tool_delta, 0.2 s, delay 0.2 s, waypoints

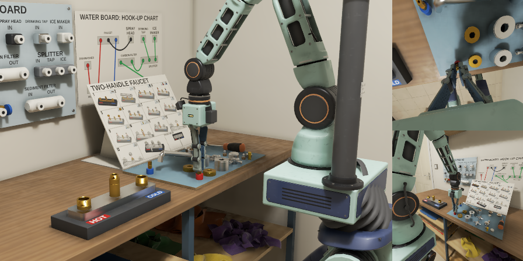R 12 410 1416, 1 100 0, 52 0 86, 8. Base. Camera 467, 0 21 98, 100 -1 0

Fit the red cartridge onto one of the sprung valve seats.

R500500480500500500492 B501501500
